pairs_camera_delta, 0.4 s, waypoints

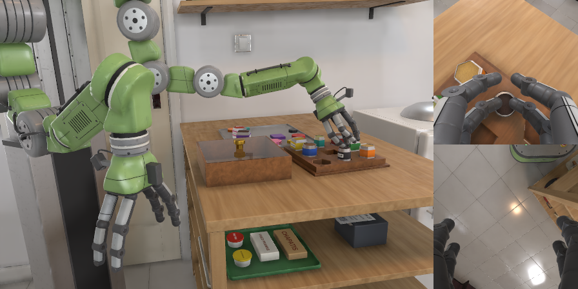R -127 154 581, 5 96 27, 49 -25 83, 126, tips 18 -74 147, 18 74 147, -18 74 147, -18 -74 147. L 403 -12 1052, 49 86 -15, -64 24 -73, 11, tips 18 13 146, 18 -13 147, -18 -12 145, -18 13 146. Base. Camera 1226, -4 -96 -27

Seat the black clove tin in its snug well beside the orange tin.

R: position x=+2 y=+0 z=+0 rotation rx=+0.0 ry=+0.0 rz=+0.1 | L: position x=-1 y=+20 z=+6 rotation rx=+0.2 ry=-0.2 rz=+1.0 grip=+1 thumb thumb_x=+0 thumb_y=+0 thumb_z=+0 index index_x=+0 index_y=+0 index_z=-1 middle middle_x=+0 middle_y=-3 middle_z=+3 ring ring_x=+0 ring_y=+1 ring_z=+1 | base forward=+0 left=+0 turn_left=+0.0
